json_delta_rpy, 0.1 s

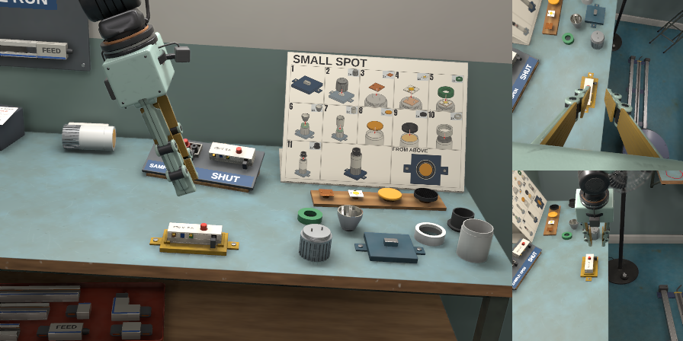R 490 613 162, 37 1 -93, 1 -100 0, 39. Camera 612 -471 688, 0 91 -42, 100 2 6

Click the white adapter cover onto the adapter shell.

{"done": true}
